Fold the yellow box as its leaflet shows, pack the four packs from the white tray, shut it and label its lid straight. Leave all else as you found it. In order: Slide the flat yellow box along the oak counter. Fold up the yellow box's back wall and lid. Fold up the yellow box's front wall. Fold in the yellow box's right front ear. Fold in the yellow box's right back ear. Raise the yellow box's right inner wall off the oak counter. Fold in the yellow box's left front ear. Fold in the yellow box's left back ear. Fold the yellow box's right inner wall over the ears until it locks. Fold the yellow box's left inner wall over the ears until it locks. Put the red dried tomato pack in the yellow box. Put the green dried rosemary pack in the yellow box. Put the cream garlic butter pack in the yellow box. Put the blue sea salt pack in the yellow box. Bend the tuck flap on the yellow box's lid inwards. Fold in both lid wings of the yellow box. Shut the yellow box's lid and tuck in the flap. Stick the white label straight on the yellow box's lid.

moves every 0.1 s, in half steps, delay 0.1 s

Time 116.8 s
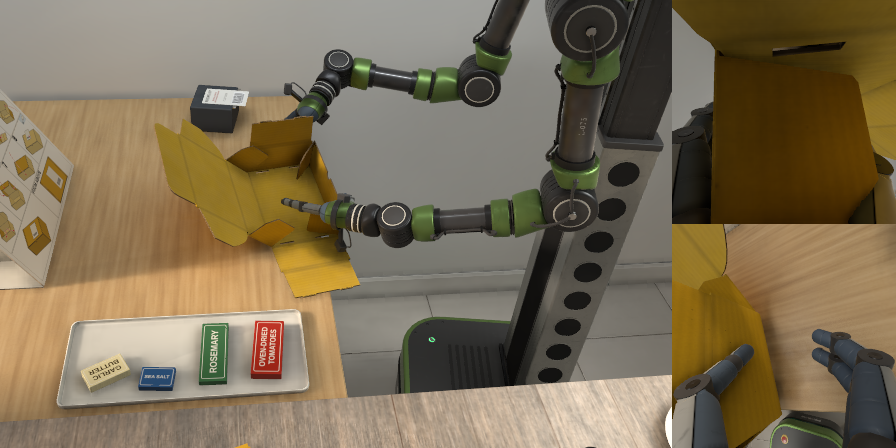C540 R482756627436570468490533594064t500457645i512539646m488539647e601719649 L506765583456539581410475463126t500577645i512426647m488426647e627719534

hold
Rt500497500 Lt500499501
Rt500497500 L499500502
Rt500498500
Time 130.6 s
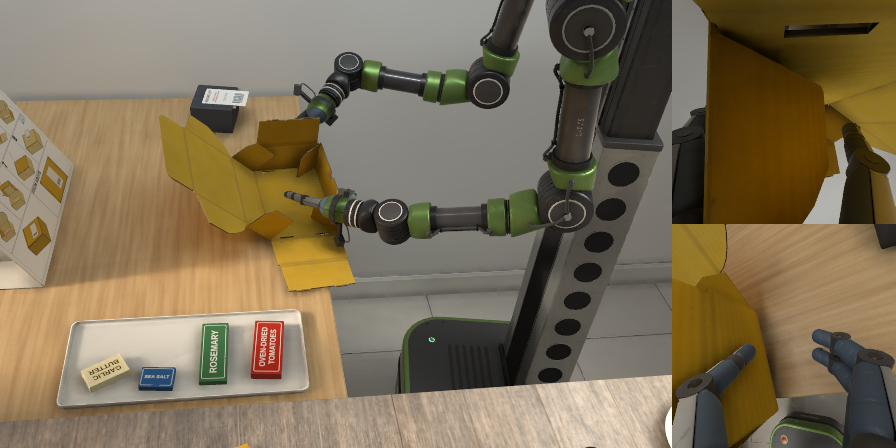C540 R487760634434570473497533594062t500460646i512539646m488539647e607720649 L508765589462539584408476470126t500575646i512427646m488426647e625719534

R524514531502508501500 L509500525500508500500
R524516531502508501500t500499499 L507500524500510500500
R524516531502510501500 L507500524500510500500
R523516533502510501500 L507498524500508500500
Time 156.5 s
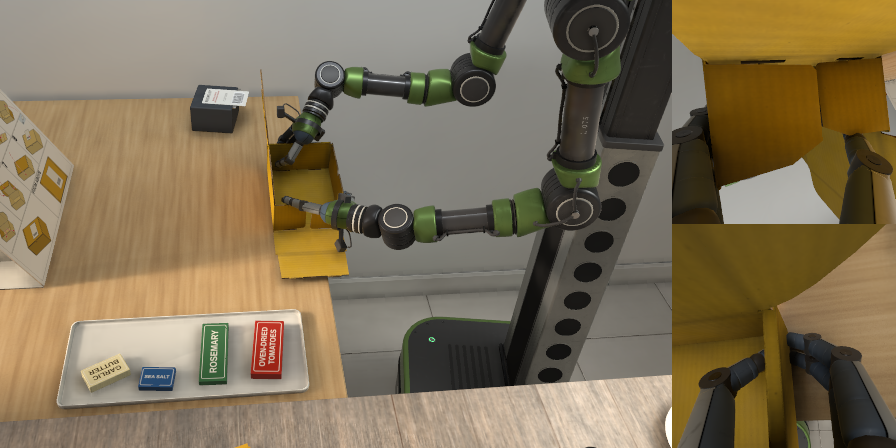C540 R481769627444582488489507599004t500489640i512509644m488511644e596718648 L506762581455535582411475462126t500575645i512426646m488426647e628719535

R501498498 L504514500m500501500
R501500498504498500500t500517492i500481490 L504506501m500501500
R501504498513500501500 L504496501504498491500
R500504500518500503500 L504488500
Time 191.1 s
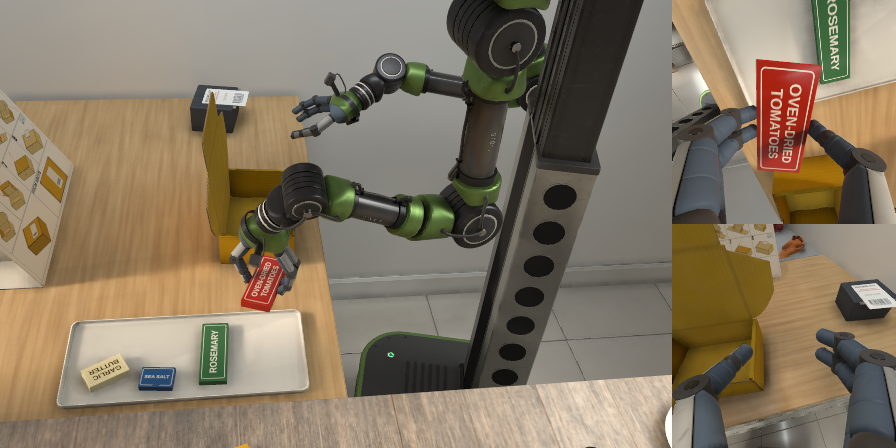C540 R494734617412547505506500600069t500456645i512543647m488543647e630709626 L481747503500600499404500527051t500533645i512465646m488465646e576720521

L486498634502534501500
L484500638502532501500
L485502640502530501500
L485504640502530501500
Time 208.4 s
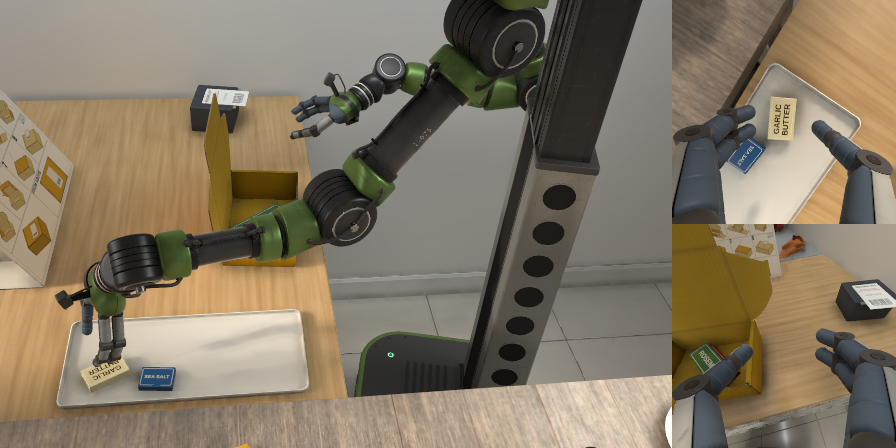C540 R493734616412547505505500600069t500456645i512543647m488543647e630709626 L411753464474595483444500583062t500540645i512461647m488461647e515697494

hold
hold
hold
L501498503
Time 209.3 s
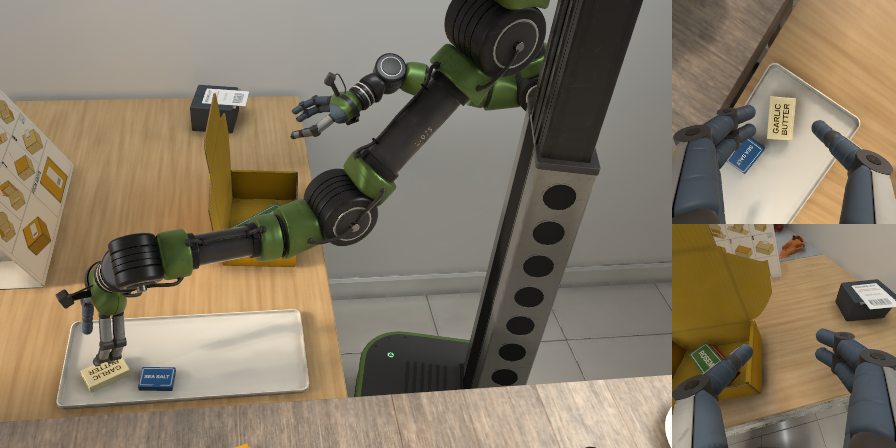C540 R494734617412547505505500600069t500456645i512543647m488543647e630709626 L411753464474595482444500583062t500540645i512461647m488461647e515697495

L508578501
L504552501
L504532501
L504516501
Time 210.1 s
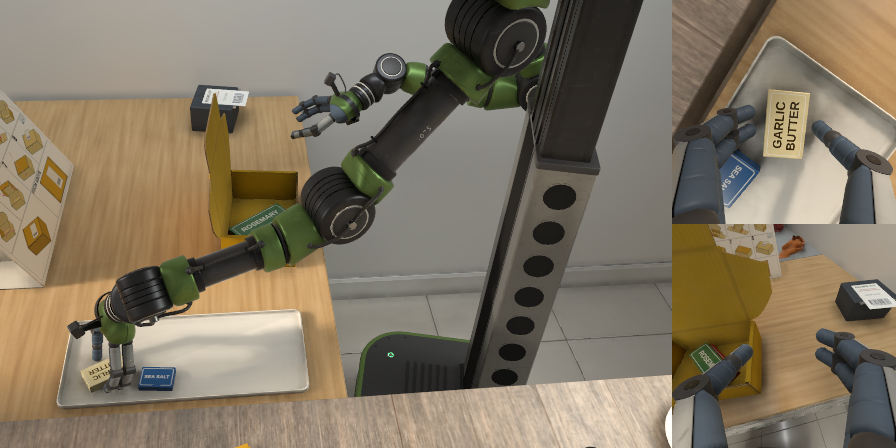C540 R494734617412547505505500600069t500456645i512543647m488543647e630709626 L413771464475595482443500582061t500540645i512461647m488461647e513696494

Lt500495500i500505500
Lt500495500i500505500m500505500
Lt500495500i500505500m500505500
Lt500495500i500505500m500505500
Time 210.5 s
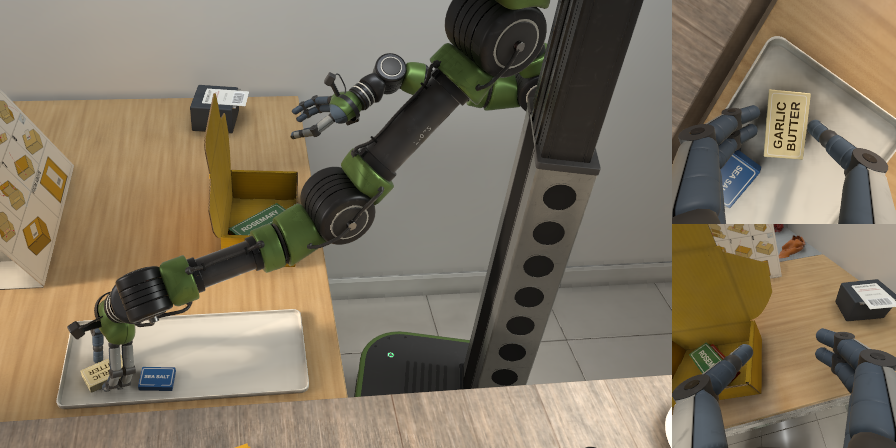C540 R494734617412547505505500600069t500456645i512543647m488543647e630709626 L413771464475595482443500582052t500534645i512466647m488463646e513696494

Lt500495500i500505500m500505500
Lt500495500i500505500m500505500
Lt500501500i500501500m500505500
Lm500505500
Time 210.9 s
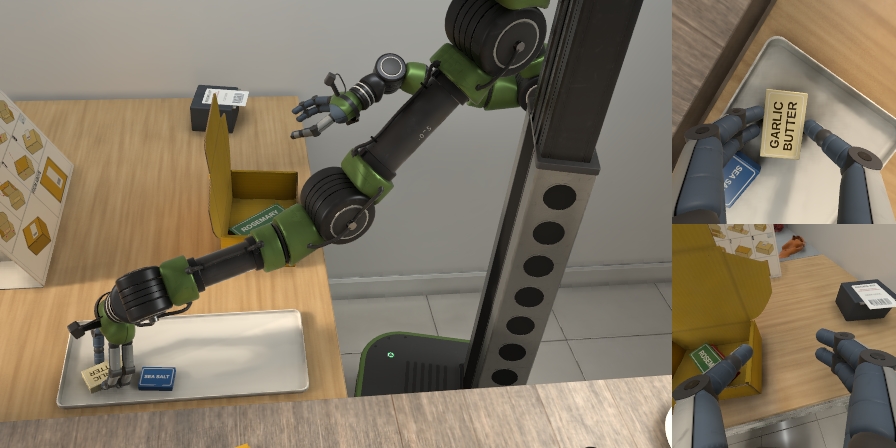C540 R494734617412547505505500600069t500456645i512543647m488543647e630709626 L413771464475595482443501582044t500529645i512470647m488466646e513696494

Lm500505500
Lm500505500
Lm500505500
Lm500505500
hold
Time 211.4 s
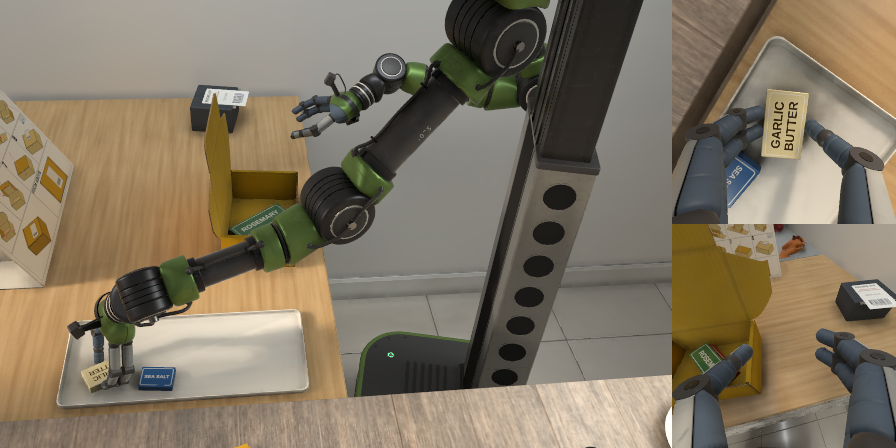C540 R494734617412547505505500600069t500456645i512543647m488543647e630709626 L413771464475595482443500582044t500531645i512471647m488471646e513696494

Lt500498500i500502500m500501500
Lt500495499i500504499m500503499
Lt500491498i500507498m500505499
Lm500507499
Lt500492498i500507499
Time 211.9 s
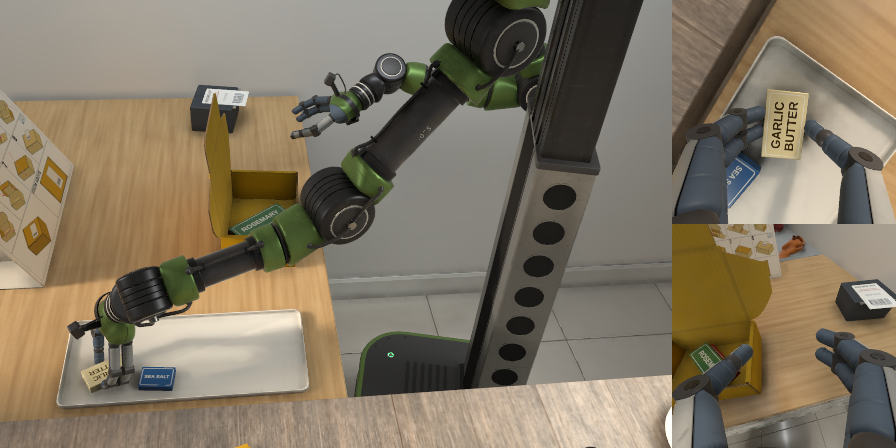C540 R494734617412547505505500600069t500456645i512543647m488543647e630709626 L413771464475595482443500582041t500530645i512472646m488471646e513696494

Lm500507499
hold
Lm500507499
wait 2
L503468503
L503436503
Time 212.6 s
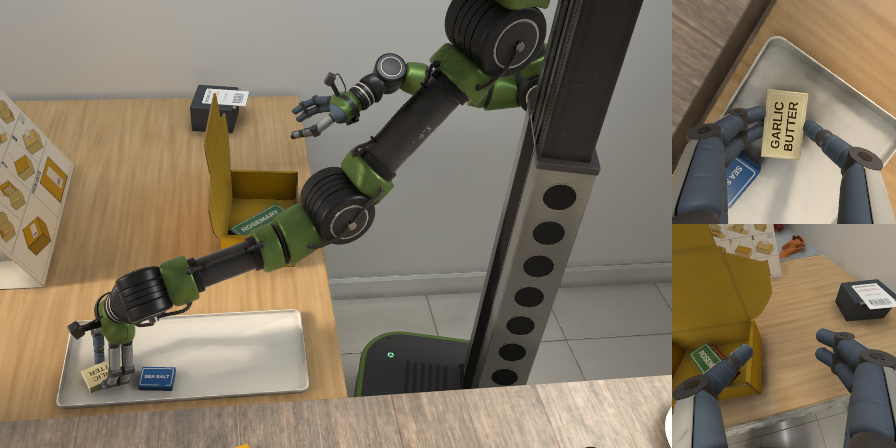C540 R494734617412547505505500600069t500456645i512543647m488543647e630709626 L413771464475595482443500582040t500529645i512472647m488471646e513696494

L505410504
L510406506
L528416517
L545430528
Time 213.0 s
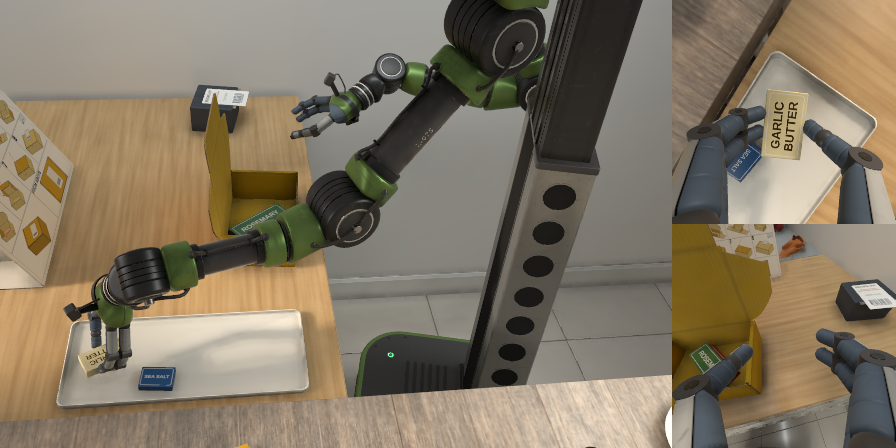C540 R493734617412547505506500600069t500456645i512543647m488543647e630709626 L413758465475595483443500582040t500529645i512472647m488472646e516699495

L571450548500498500500
L592466562500496500500
L614480575500494500500
L624486584500494500500
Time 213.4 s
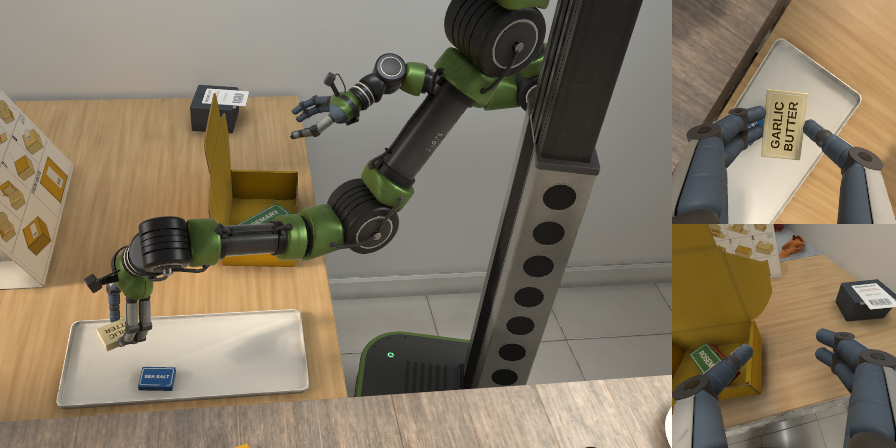C540 R493734617412547505505500600069t500456645i512543647m488543647e630709626 L424748471475595482442500581040t500529645i512472647m488472646e527707501

L631490587500494500500
L632492589501494498500
L630494590501494498500
L623496592
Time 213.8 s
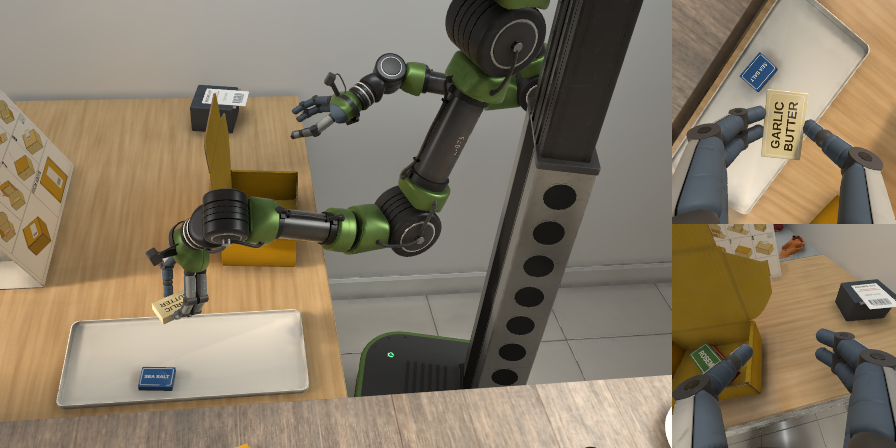C540 R494734617412547505506500600069t500456645i512543647m488543647e630709626 L446746486475595481439500579040t500529645i512472647m488472646e549717511

L612496598500496500500
L599496602500496500500
L582498608500494500500
L567500613
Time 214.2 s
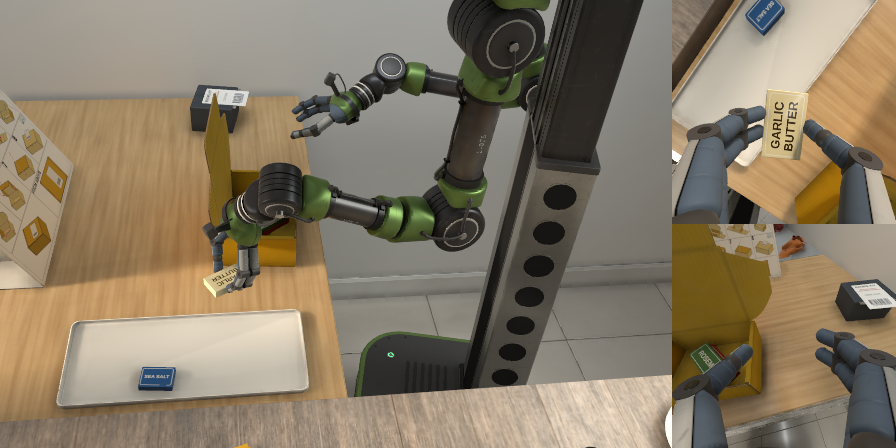C540 R494734617412547505506500600069t500456645i512543647m488543647e630709626 L466746503476595480437500577040t500529645i512472647m488472646e570720520

L552500619501496498500
L537500624503496499500
L519502632
L507504639502498501500
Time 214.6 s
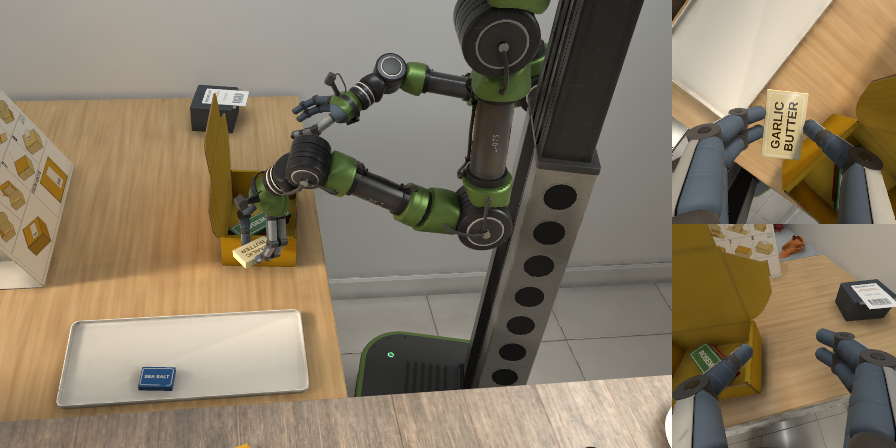C540 R494734617412547505506500600069t500456645i512543647m488543647e630709626 L476745524477595479434500575040t500529645i512472647m488472646e582720519

L497504643500498500500
L494506644
L492508639502498501500
L494514629502498501500
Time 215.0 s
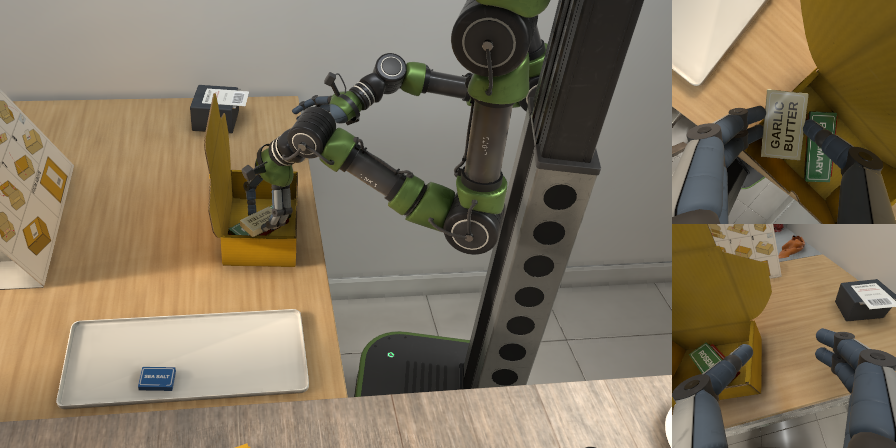C540 R494734617412547505506500600069t500456645i512543647m488543647e630709626 L476746549477595479433501574040t500529645i512472647m488472646e577720517

L494530603
L495546573503498499500
L495566539
L499574514
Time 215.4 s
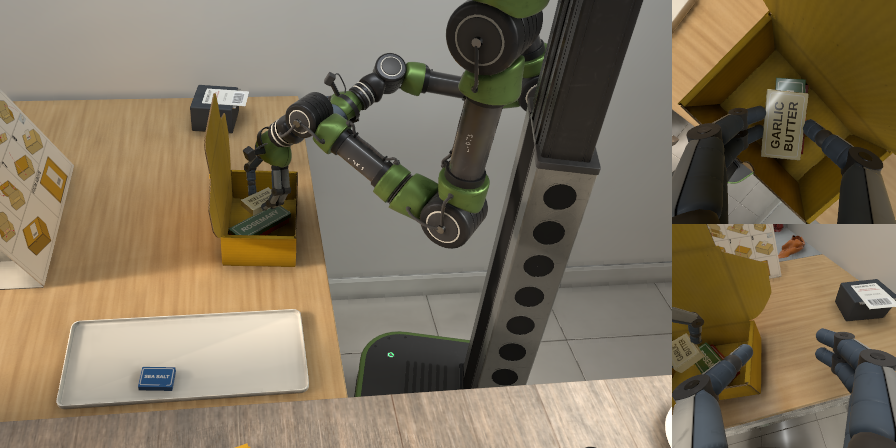C540 R494734617412547505506500600069t500456645i512543647m488543647e630709626 L475751568477595479432500574040t500529645i512472647m488472646e569720521

L499566502
L501550498t500495499i500505499m500505499
L501528498t500498500i500502500m500502500
Lt500501500i500499500m500499500
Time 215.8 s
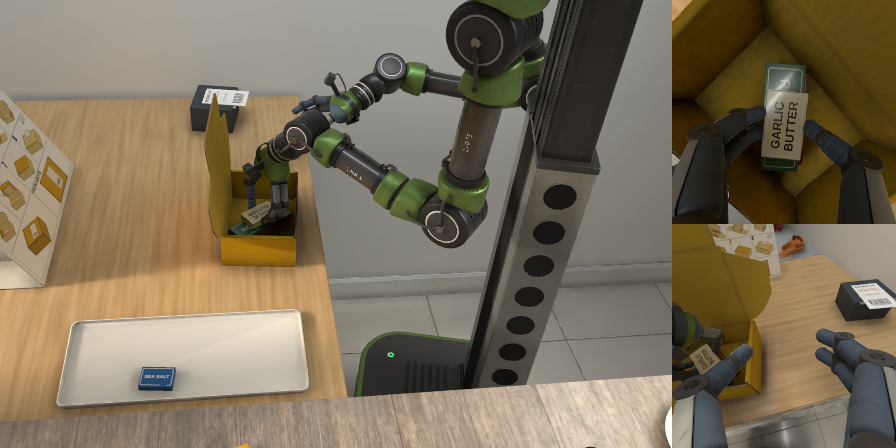C540 R494734617412547505505500600069t500456645i512543647m488543647e630709626 L474763570478595479432500573040t500529645i512472647m488472646e569720521

Lt500502500i500498500m500498500
L503504499t500503500i500496500m500496500
hold
hold
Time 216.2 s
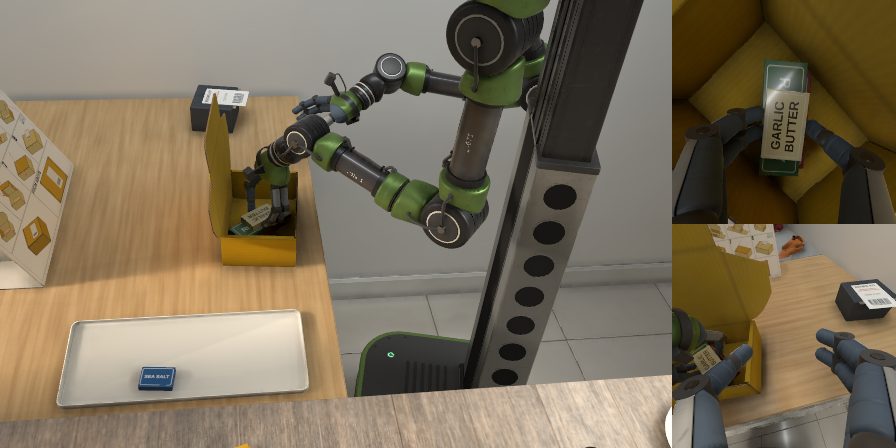C540 R494734617412547505505500600069t500456645i512543647m488543647e630709626 L474765570478595479432500573045t500532645i512470647m488470646e570720521

hold
hold
Li500499500
Lt500501500
hold
Lm500499500
Lt500501501
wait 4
L501498498
hold
hold
L504462500
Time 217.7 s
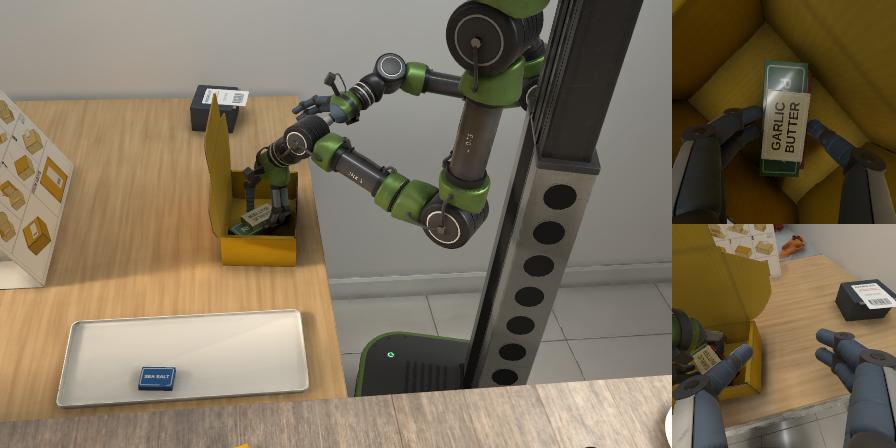C540 R494734617412547505505500600069t500456645i512543647m488543647e630709626 L474765570478595480432500573050t500535646i512467647m488467646e570720520

L506426496
L507406483
L507416462
L507440428498502499500
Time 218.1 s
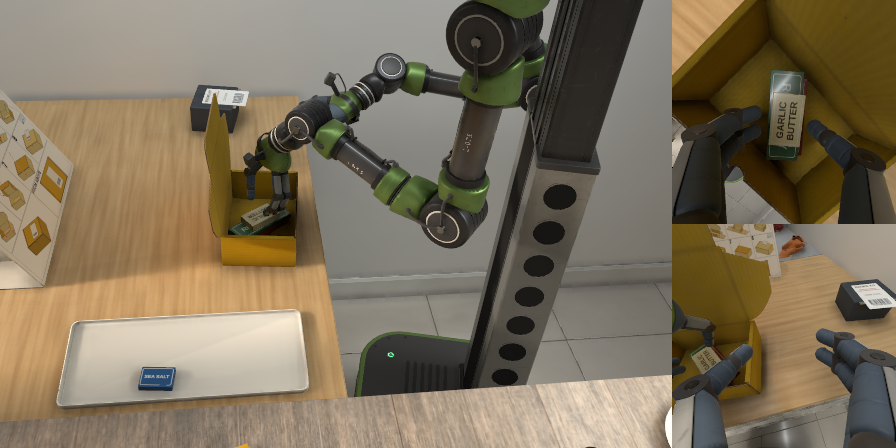C540 R494734617412547505505500600069t500456645i512543647m488543647e630709626 L475753569477595480432499573050t500534646i512467647m488467646e570720521

L510462394
L512480367
L512488356499502502500
L510492351
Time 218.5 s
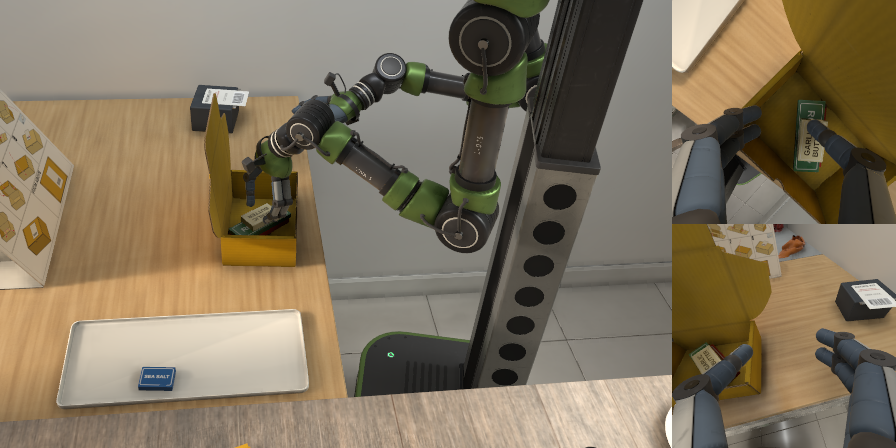C540 R494734617412547505505500600069t500456645i512543647m488543647e630709626 L476746550478595480433500574050t500535646i512467647m488467646e575720518

L506494354500500500500
L498496359501496498500
L490498367503492499500t500504500i500496500m500496500
L478500375504486500500t500512500i500487500m500488500
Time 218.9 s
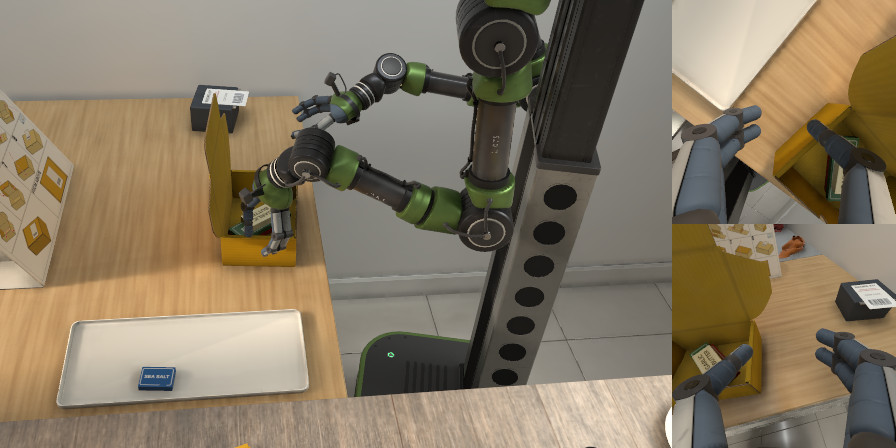C540 R494734617412547505505500600069t500456645i512543647m488543647e630709626 L477746524478596481433499574051t500535646i512467647m488467646e583719519

L472502381505482498500t500513500i500486500m500487500
L463506388506476496500
L453506395509472495500
L443508406510466496500
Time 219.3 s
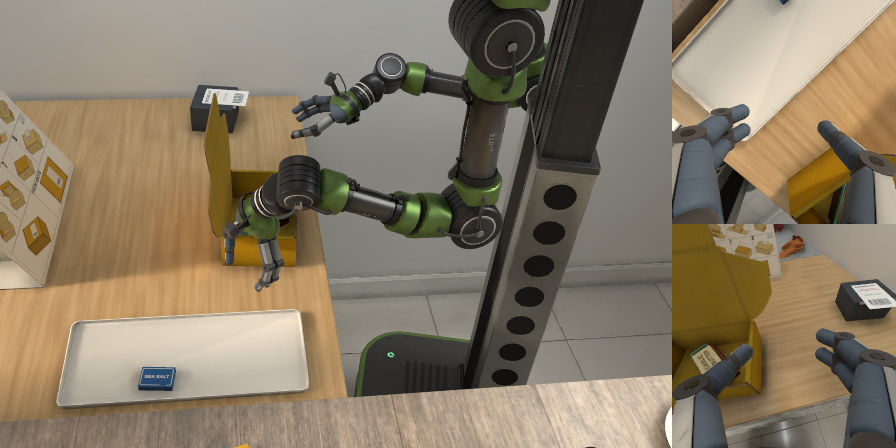C540 R494734617412547505505500600069t500456645i512543647m488543647e630709626 L472746503482597482424497565076t500547646i512454647m488454646e576720521

L434508411511462494500
L430510416511460494500
L427510419513458494500
L426512421513458494500
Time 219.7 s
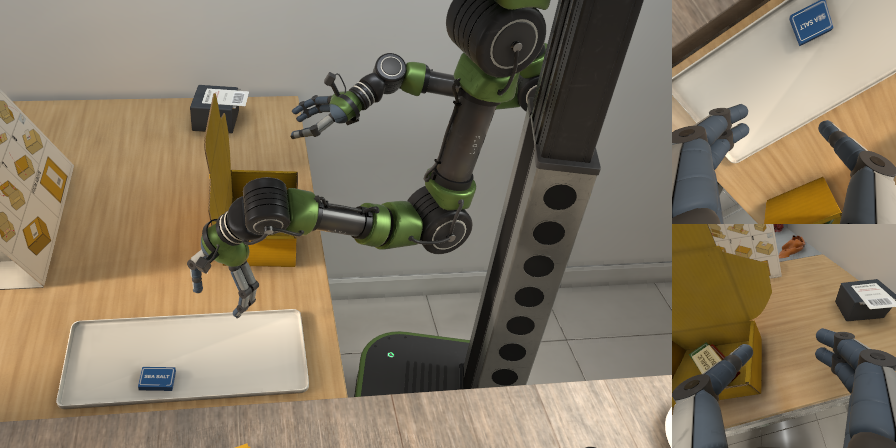C540 R494734617412547505505500600069t500456645i512543647m488543647e630709626 L460748488489599487411497546078t500548646i512453647m488454646e561720516

L426512421513456494500
L426510421513458494500
L427510419513456494500
L428510422513458494500
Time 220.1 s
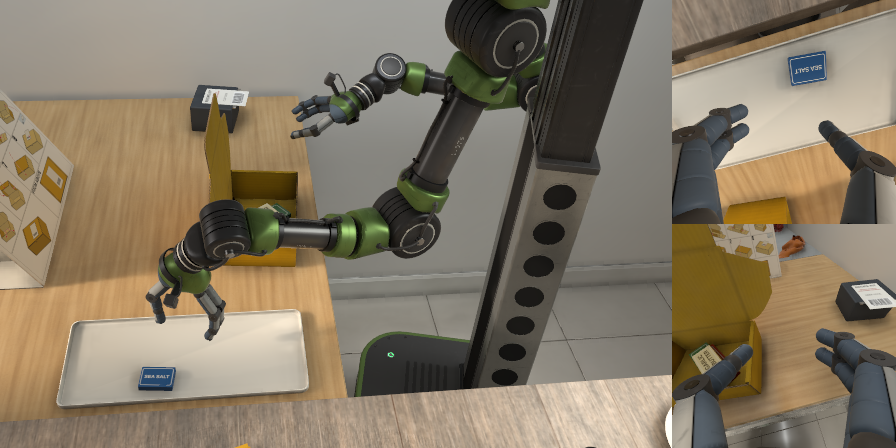C540 R493734617412547505505500600069t500456645i512543647m488543647e630709626 L448751475495600492403497524078t500548646i512453647m488453646e545716508

L433510426513460494500
L453506449508472497500
hold
L498498495
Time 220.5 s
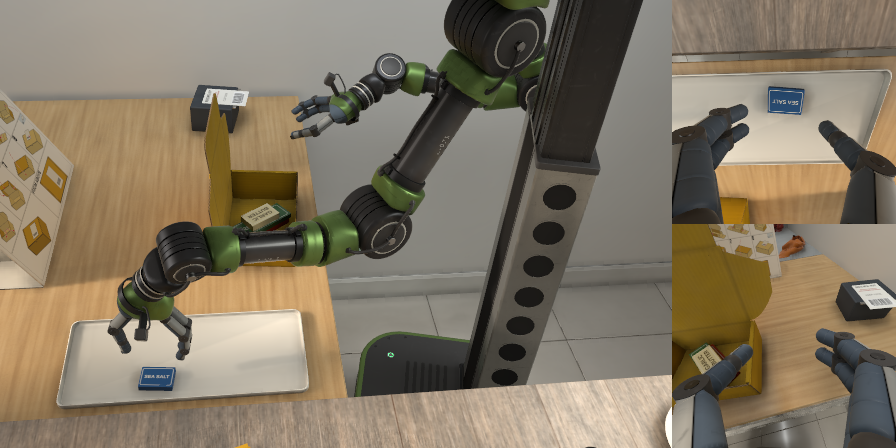C540 R493734616412547505505500600069t500456645i512543647m488543647e630709626 L436753462501600500400501500078t500548646i512453647m488453646e531709500

hold
hold
L502498501500500500500
hold
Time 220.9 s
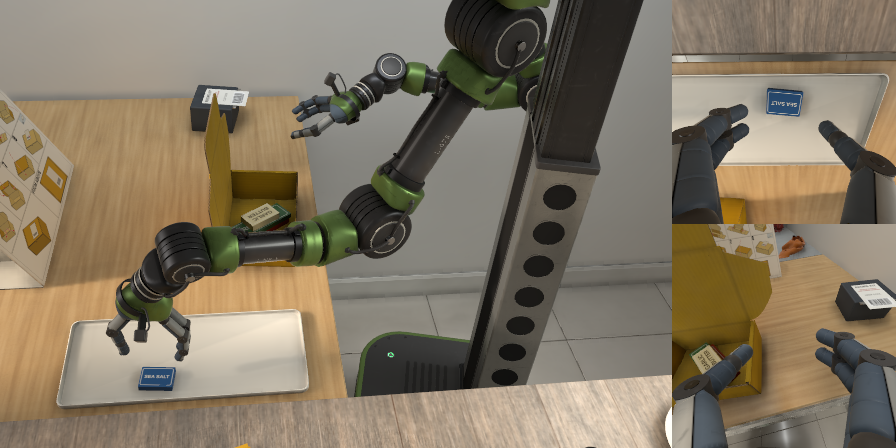C540 R494734617412547505505500600069t500456645i512543647m488543647e630709626 L436753462500600500400500499078t500548646i512453647m488453646e530709500

L502516501
L503548503
L505576504
L502584505
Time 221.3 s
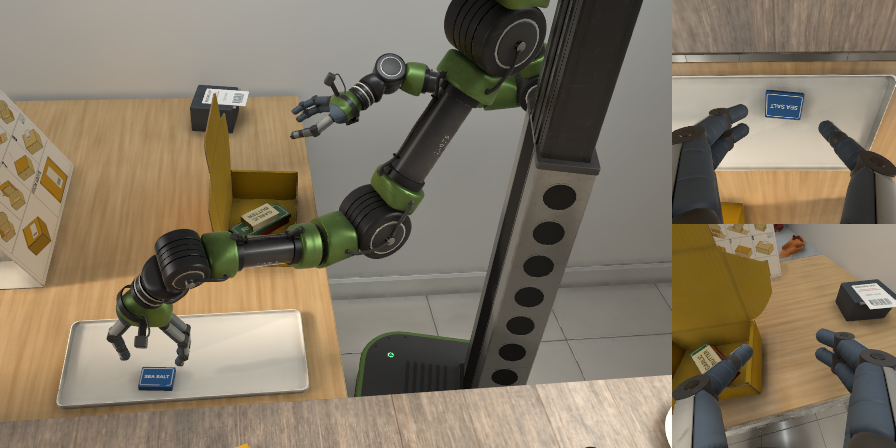C540 R493734617412547505505500600069t500456645i512543647m488543647e630709626 L436758462500600500400500499078t500548646i512453647m488453646e530709500

L503572503
L503556503499500502500
L502534501
L502516501
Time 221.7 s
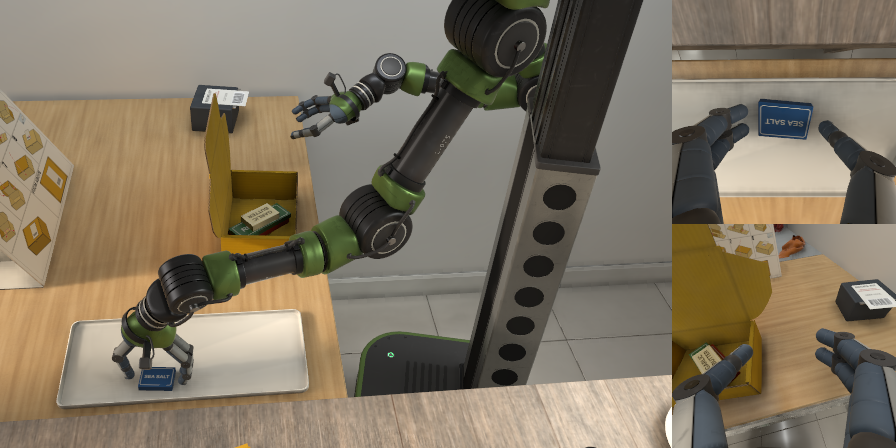C540 R493734617412547505505500600069t500456645i512543647m488543647e630709626 L436771462500600500400500499078t500548646i512453647m488453646e531709500

L502504501
hold
Lt500496500i500505500m500505500
hold
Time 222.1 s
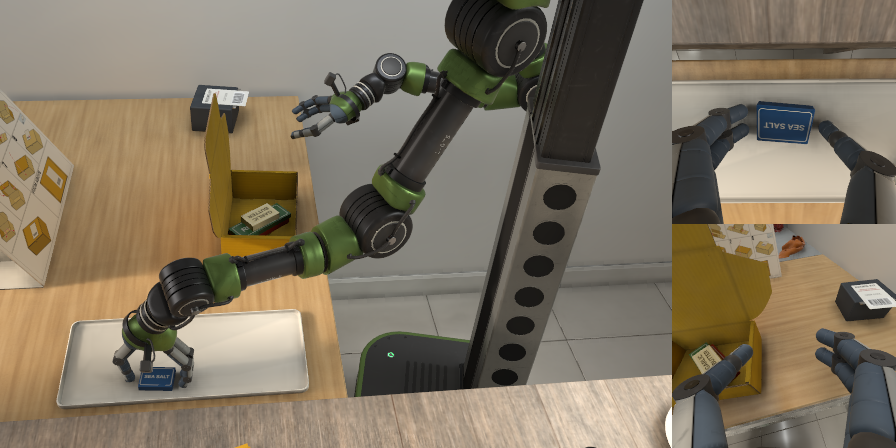C540 R494734617412547505505500600069t500456645i512543647m488543647e630709626 L436772462500600500400500499078t500548646i512453646m488454646e531709500

Lt500496500i500505500m500505500
Lt500495500i500505500m500505500
Li500505500m500505500
Lt500495499i500505500m500505500
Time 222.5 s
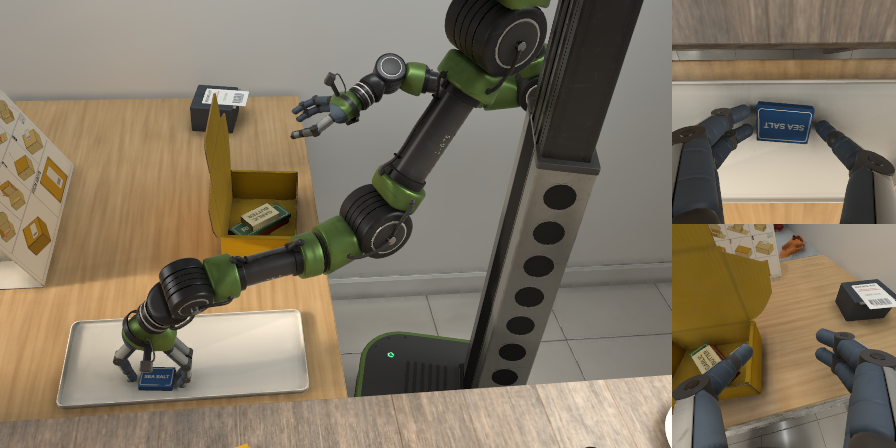C540 R494734617412547505505500600069t500456645i512543647m488543647e630709626 L436772462500600500400500499069t500544646i512456646m488459646e531709500

Lt500495499i500505500m500505500
Lt500495500i500505500m500505500
Lt500495500i500505500m500505500
Lt500495500i500505500m500505500
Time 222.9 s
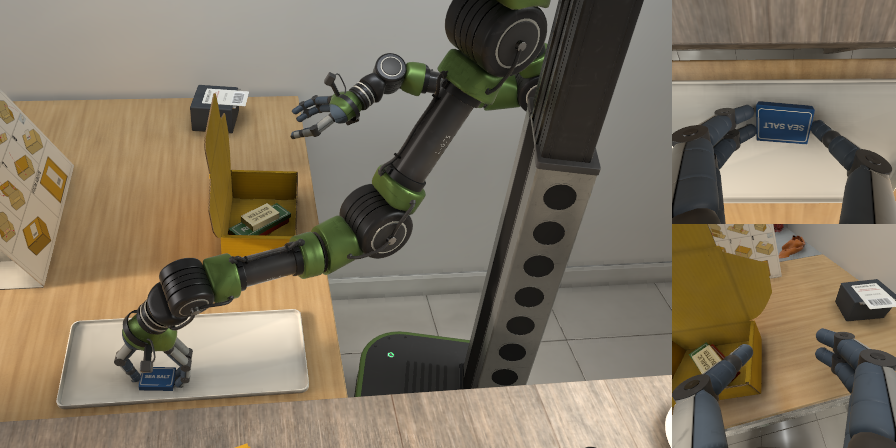C540 R494734617412547505505500600069t500456645i512543647m488543647e630709626 L436772462500600500400500499060t500538645i512460646m488462646e531709500

Lt500500501i500505500m500500501
Lt500501500i500505500
Lt500499500i500501500m500501500
Lt500494499i500501500m500504500
Lt500490499i500503500m500506500
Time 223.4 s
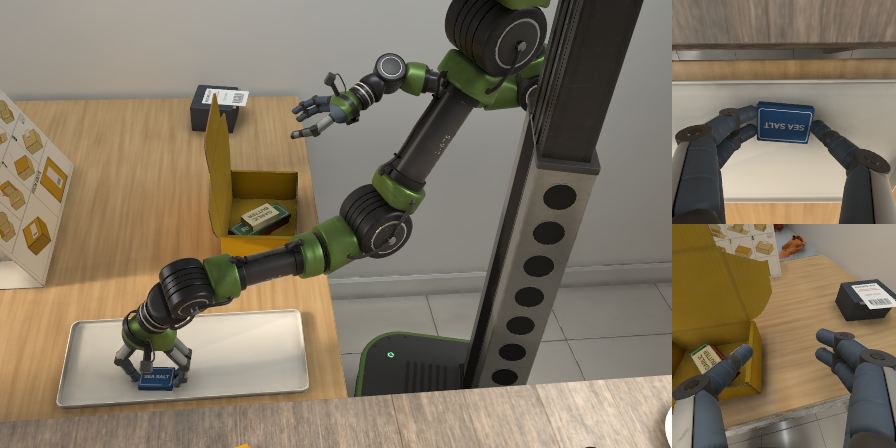C540 R494734617412547505505500600069t500456645i512543647m488543647e630709626 L436772462500600500400500499058t500538645i512463646m488463646e531709500

Lt500490498i500505499m500507499
Li500507499m500508499
Lt500491499m500509499
Lt500492499i500508500
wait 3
L502470501
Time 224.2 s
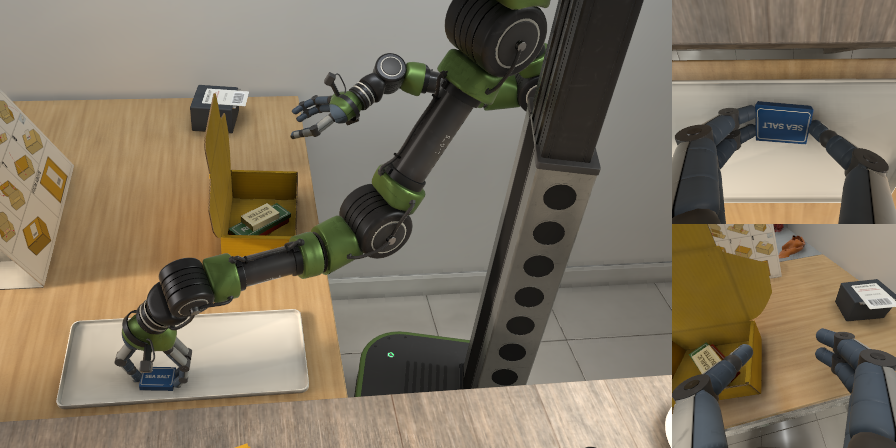C540 R494734617412547505505500600069t500456645i512543647m488543647e630709626 L436772462500600500400500499055t500535645i512463646m488463646e531709500

L504438501
L504412501
L510410508500502500500
L520418519500506500500
